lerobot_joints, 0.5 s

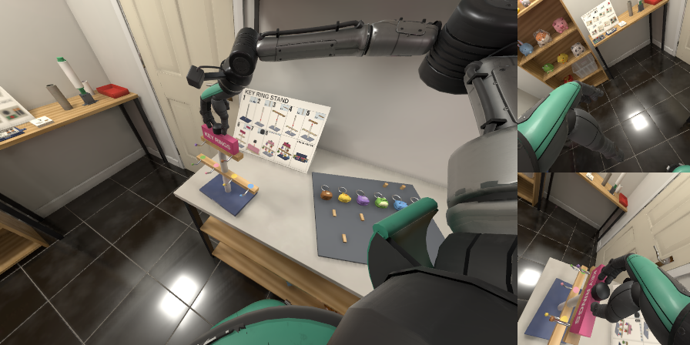R joints 123 45 -117 103 87 -49 39, 548 -119 1112, 2 1 -100, 92 38 2, 41, tips 15 19 125, 24 74 125, 6 75 125, -10 40 66, -22 39 59. L joints 81 132 -40 126 108 -82 41, 252 462 1276, 11 -17 -98, -82 -57 1, 96, tips 15 12 123, 21 -106 124, 4 -106 125, -13 -107 122, -28 -104 102. Torso joints 320. Base. Head -25 43. Camera 98 -35 1378, 63 -31 -71, -42 -91 2
{"right_j1.pos": 123.2, "right_j2.pos": 45.3, "right_j3.pos": -116.8, "right_j4.pos": 102.5, "right_j5.pos": 86.7, "right_j6.pos": -49.1, "right_j7.pos": 38.5, "right_grip.pos": 43, "right_thumb_x.pos": 15.3, "right_thumb_y.pos": 18.7, "right_thumb_z.pos": 124.6, "right_index_x.pos": 24.1, "right_index_y.pos": 74.3, "right_index_z.pos": 125.2, "right_middle_x.pos": 6.3, "right_middle_y.pos": 75.1, "right_middle_z.pos": 125.4, "right_ring_x.pos": -9.7, "right_ring_y.pos": 40.2, "right_ring_z.pos": 65.8, "right_little_x.pos": -21.6, "right_little_y.pos": 39.5, "right_little_z.pos": 59.0, "left_j1.pos": 81.5, "left_j2.pos": 132.3, "left_j3.pos": -39.8, "left_j4.pos": 125.7, "left_j5.pos": 108.4, "left_j6.pos": -81.9, "left_j7.pos": 41.4, "left_grip.pos": 100, "left_thumb_x.pos": 15.0, "left_thumb_y.pos": 12.0, "left_thumb_z.pos": 123.1, "left_index_x.pos": 21.1, "left_index_y.pos": -105.7, "left_index_z.pos": 124.2, "left_middle_x.pos": 4.0, "left_middle_y.pos": -106.2, "left_middle_z.pos": 125.3, "left_ring_x.pos": -12.6, "left_ring_y.pos": -106.9, "left_ring_z.pos": 121.5, "left_little_x.pos": -28.1, "left_little_y.pos": -104.4, "left_little_z.pos": 102.2, "t1.pos": 320.3, "forward.pos": 0.0, "left.pos": 0.0, "turn_left.pos": 0.0, "pan.pos": -24.9, "tilt.pos": 42.8}

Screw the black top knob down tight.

{"right_j1.pos": 100.5, "right_j2.pos": 43.0, "right_j3.pos": -90.7, "right_j4.pos": 79.2, "right_j5.pos": 119.8, "right_j6.pos": -66.1, "right_j7.pos": -43.0, "right_grip.pos": 42, "right_thumb_x.pos": 15.3, "right_thumb_y.pos": 18.5, "right_thumb_z.pos": 124.7, "right_index_x.pos": 24.1, "right_index_y.pos": 74.4, "right_index_z.pos": 125.2, "right_middle_x.pos": 6.3, "right_middle_y.pos": 75.1, "right_middle_z.pos": 125.3, "right_ring_x.pos": -9.8, "right_ring_y.pos": 40.3, "right_ring_z.pos": 65.6, "right_little_x.pos": -21.1, "right_little_y.pos": 39.5, "right_little_z.pos": 59.2, "left_j1.pos": 81.5, "left_j2.pos": 132.3, "left_j3.pos": -39.9, "left_j4.pos": 125.7, "left_j5.pos": 108.4, "left_j6.pos": -81.8, "left_j7.pos": 41.3, "left_grip.pos": 100, "left_thumb_x.pos": 15.0, "left_thumb_y.pos": 12.0, "left_thumb_z.pos": 123.1, "left_index_x.pos": 21.1, "left_index_y.pos": -105.7, "left_index_z.pos": 124.2, "left_middle_x.pos": 4.0, "left_middle_y.pos": -106.2, "left_middle_z.pos": 125.3, "left_ring_x.pos": -12.6, "left_ring_y.pos": -106.9, "left_ring_z.pos": 121.5, "left_little_x.pos": -28.1, "left_little_y.pos": -104.4, "left_little_z.pos": 102.2, "t1.pos": 320.3, "forward.pos": 0.0, "left.pos": 0.0, "turn_left.pos": 0.0, "pan.pos": -25.0, "tilt.pos": 42.7}
